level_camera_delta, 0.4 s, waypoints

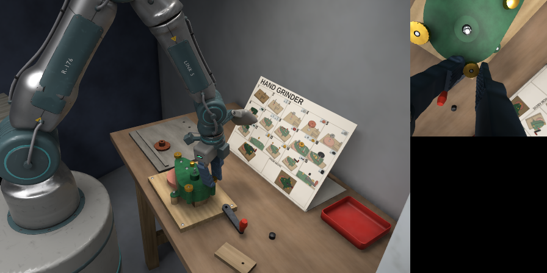R 36 648 803, 8 99 11, 59 -14 79, 23. Base. Camera 759, 0 54 84, 100 -1 0

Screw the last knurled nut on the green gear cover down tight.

R503502493500589500487 B500500500
